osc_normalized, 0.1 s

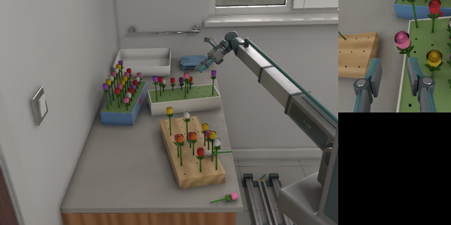R 906 49 226, 3 87 -49, 96 -17 -24, 35. Base. Camera -567 1048 983, 76 -42 -49, -50 -87 -3

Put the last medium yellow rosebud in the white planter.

[-0.126, 0.072, 0.002, -0.110, 0.057, -0.013, 0.27, 0.000, 0.000, 0.000]
